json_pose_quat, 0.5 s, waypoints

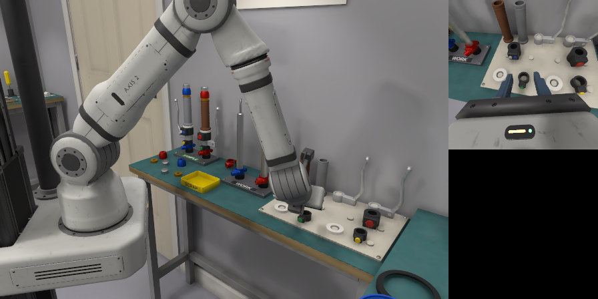R 579 -12 67, 49 62 -62, 78 -62 -1, 44. Camera 223 -719 499, 18 92 -35, 98 -20 0
{"arm": {"position": [0.579, -0.012, 0.067], "rotation": [0.194, -0.810, -0.390, -0.393], "gripper": 0.044}}

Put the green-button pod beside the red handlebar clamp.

{"arm": {"position": [0.593, 0.007, 0.019], "rotation": [0.195, -0.808, -0.396, -0.391]}}
